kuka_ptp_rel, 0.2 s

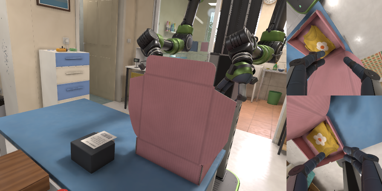R joints 1 13 82 45 -79 111, 578 -133 989, 0 14 -99, -40 -91 -13, 46, tips 0 -32 145, 12 30 146, -12 31 146. L joints -14 5 96 -30 -69 -108, 579 136 1005, 22 -19 -96, 65 76 1, 46, tips 0 32 145, 12 -31 146, -12 -31 146. Torso joints 822. Base. Camera 1237 244 1188, -79 -54 -28, -58 81 8

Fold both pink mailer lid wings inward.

R: PTP_REL {A1 2.13, A2 0.57, A3 -0.41, A4 3.22, A5 -3.91, A6 -8.09}
R: GRIP(45.8)
L: PTP_REL {A1 3.36, A2 0.80, A3 0.04, A4 2.75, A5 -4.31, A6 4.87}
